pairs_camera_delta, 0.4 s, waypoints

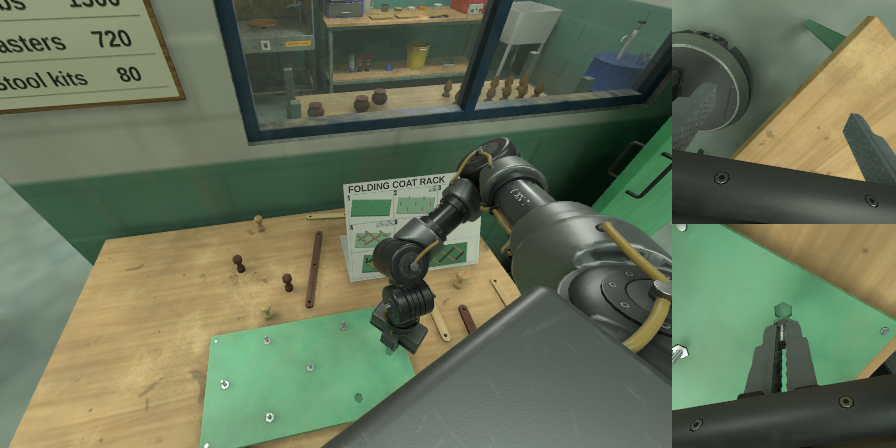R 133 285 686, 0 69 72, 78 45 -43, 6. L -530 473 384, 0 69 72, -63 -56 54, 110. Base. Camera 767, 0 -69 -72

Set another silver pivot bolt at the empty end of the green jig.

R: position x=+0 y=+9 z=+9 rotation rx=+0.0 ry=+0.0 rz=+0.1 grip=-6 | L: position x=+0 y=+0 z=+0 rotation rx=+0.0 ry=+0.6 rz=+0.1 | base forward=+0 left=+0 turn_left=+0.1
